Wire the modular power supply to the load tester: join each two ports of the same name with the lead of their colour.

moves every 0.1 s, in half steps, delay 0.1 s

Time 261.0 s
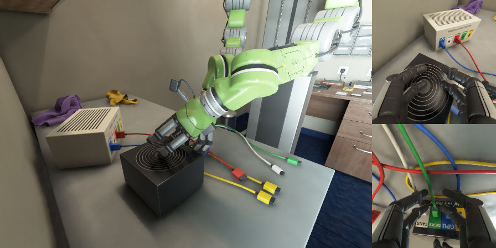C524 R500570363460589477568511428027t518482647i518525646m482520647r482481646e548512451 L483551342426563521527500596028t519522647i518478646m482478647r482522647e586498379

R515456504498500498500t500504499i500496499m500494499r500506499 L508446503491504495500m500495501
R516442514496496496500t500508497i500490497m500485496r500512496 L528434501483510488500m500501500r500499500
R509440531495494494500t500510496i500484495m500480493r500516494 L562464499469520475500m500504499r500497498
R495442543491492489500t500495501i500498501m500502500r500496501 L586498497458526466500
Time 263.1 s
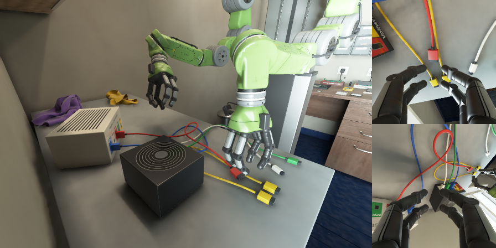C524 R478544394511578439582458460022t518481646i518519647m482519646r482481647e536509473 L537565336506599487591500542028t519522647i518478646m482478646r482522647e595501391

hold
R504500502
hold
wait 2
L498506504497498494500t500504500i500497500m500497500r500503500
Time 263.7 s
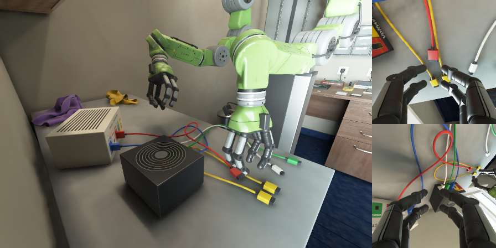C524 R479544394511579439582458460022t518481646i518519647m482519646r482481647e536509473 L537565336506599487591500543028t519522647i518478646m482478646r482522647e595501391

L495514509495494489500
R502500502 L491522513490492485500r500502500
L489530513488492483500
L493532511493494489500
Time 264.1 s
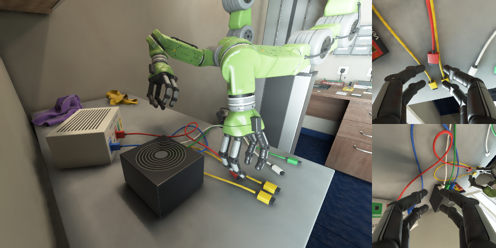C524 R479544394511579439582458460022t518481646i518519647m482519646r482481647e536509473 L536569338515597483588494547035t519525647i518475646m482475647r482525647e591501391

L498528504
L502520502498500500500
L502514502
hold
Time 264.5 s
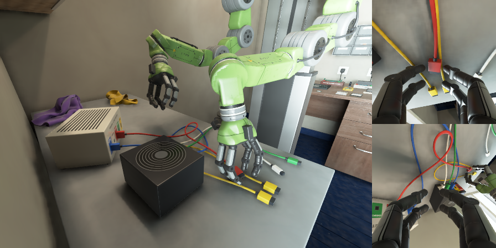C524 R479544394511579439582458460022t518481646i518519647m482519646r482481647e536509473 L535575338519596481587492548035t519525647i518475646m482475647r482525647e588502391

Li500500501
hold
L502502500
hold
Rt500498500i500503500m500503500r500498500 L504502502t500497500i500502501m500503500r500497500
Lt500495500i500504500m500505500r500495500
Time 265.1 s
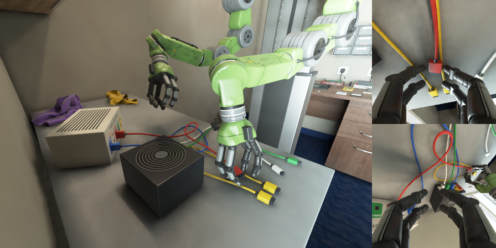C524 R479544394511578439582458460022t518481646i518519647m482519646r482481647e536509473 L535575338519596481587493548034t519525647i518476646m482475647r482525647e588502391

Ri500502500r500498500 Lt500495500i500505500r500495500
Lt500495500i500505500m500505500r500495500
Lt500495500i500505500m500505500r500495500
Lt500495500i500504500m500505500r500495500
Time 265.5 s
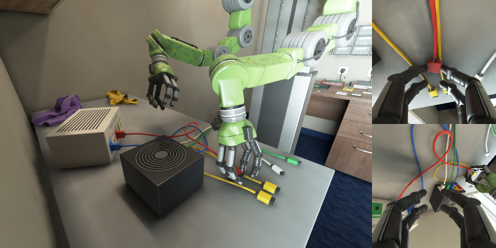C524 R479544394511578439582458460026t518479646i518521647m482522646r482479647e536509473 L535575338518596481587493548024t519519647i518480646m482481647r482519647e588502392

Lt500501500i500499500m500505500r500495500
Lm500505500r500495500
Lm500505500r500495500
Lm500505500r500495500
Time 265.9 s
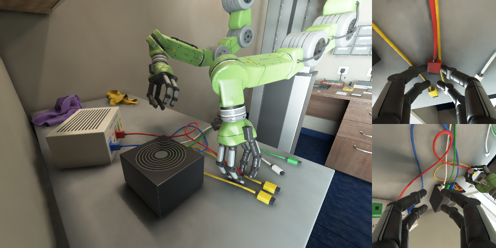C524 R479544394511578439582458460026t518479646i518521647m482522646r482479647e536509473 L535575338519596481587493548025t519520647i518479646m482486647r482513647e588502391

Lm500505500r500495500
Lm500505500r500495500
Lm500505500r500495500
Lm500505500r500495500
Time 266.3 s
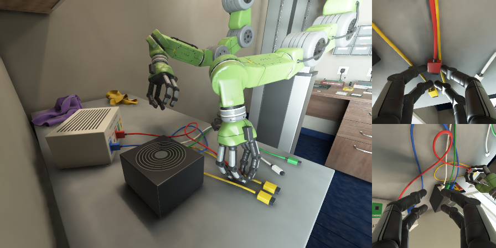C524 R479544394511578439582458460026t518479646i518521647m482522646r482479647e536509473 L535575338519596481587493548025t519520647i518479646m482492647r482507647e588502392

Lm500506500r500494500
Lm500507499r500493499
Lt500492497i500509497m500512494r500488494
Lt500479491i500528488m500529481r500470481
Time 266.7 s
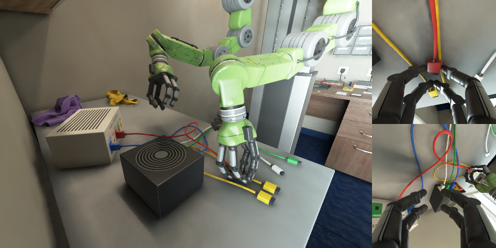C524 R479544394511578439582458460026t518479646i518521647m482522646r482479647e536509473 L535575338519596481587493548025t519520647i518479646m482494648r482506649e588502392

Lt500469484i500542476m500542466r500457466
Lt500474487i500535481m500538472r500462472
R504498500 L502496500t500480491i500526488m500529481r500470480
R513500493498500496500 L502486500t500484493i500520492m500524486r500476485
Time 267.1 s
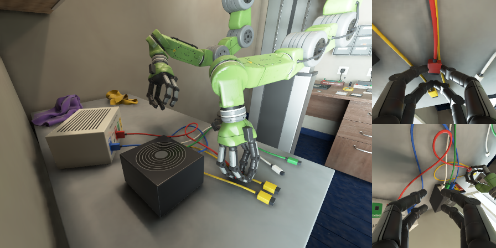C524 R479544394511579439582458460026t518479646i518521647m482522646r482479647e536509473 L535575338519596481587492548019t519517646i518483645m482495647r482505647e588502391

R525502485495498492500 L502472500500502504500t500484494r500476486
R540506476493498489500 L496458504502512514500e525508511
R551506466489498487500 L491452507501522524500e540516520
R560508459486496483500 L487458509500528532500t500482492i500523490m500526484r500473483e551522525
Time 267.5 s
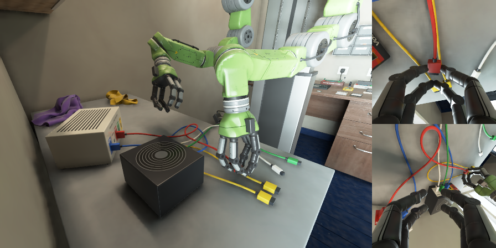C524 R485545390516575436579451463026t518479646i518521647m482522646r482479647e537510473 L534569339511597480590498543020t519517646i518482645m482495647r482505647e591502393

R568510456486494481500e504504498 L483468512498534538500t500479490i500528487m500531480r500469480e557528528
R569514454486494479500e511512495 L479478514494536541500t500476488i500532483m500534476r500465475e534518516
R569512452486494479500e506508497 L477478513492536541500t499473486i500536480m500538472r500461471e556530530
R567512452486494479500 L477478513488536542500t499470483i500540476m500541467r500458466
